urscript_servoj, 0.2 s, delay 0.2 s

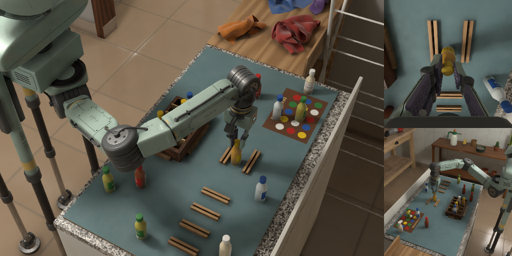R joints 31 104 -79 91 105 -100 -27, 731 150 113, 0 0 -100, 100 0 0, 18. Torso joints 613. Base. Camera 1096 -781 1273, -33 58 -74, 87 49 0
servoj([0.5428, 1.8150, -1.3769, 1.5968, 1.8266, -1.7506, -0.4665])
rq_move(216)
set_torso([0.613])
set_base([0.000, 0.000, 0.0000])

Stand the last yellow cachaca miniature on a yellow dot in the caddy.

servoj([0.5395, 1.8360, -1.3600, 1.5800, 1.8461, -1.7697, -0.4717])
rq_move(255)
set_base([0.000, 0.000, -0.0001])
